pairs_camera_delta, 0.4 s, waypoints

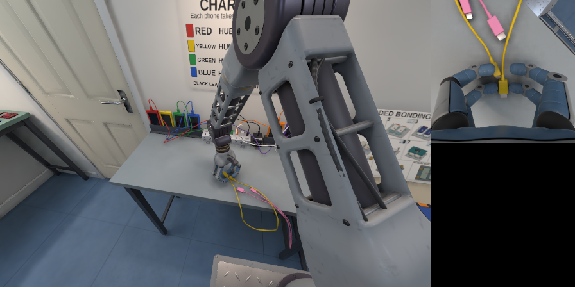R 56 157 660, 17 88 44, -84 36 -40, 21, tips 19 -19 131, 18 18 130, -18 18 130, -18 -18 130. Base. Head 9 42. Camera 1415, 0 -74 -67

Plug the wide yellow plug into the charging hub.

position x=+0 y=+1 z=+0 rotation rx=+0.5 ry=-0.1 rz=+0.2 grip=-11 thumb thumb_x=+0 thumb_y=+7 thumb_z=+0 index index_x=+0 index_y=-6 index_z=+0 middle middle_x=+0 middle_y=-4 middle_z=+1 ring ring_x=+0 ring_y=+4 ring_z=+1 | base forward=+0 left=+1 turn_left=+0.0 | head pan=-0.1 tilt=+0.0
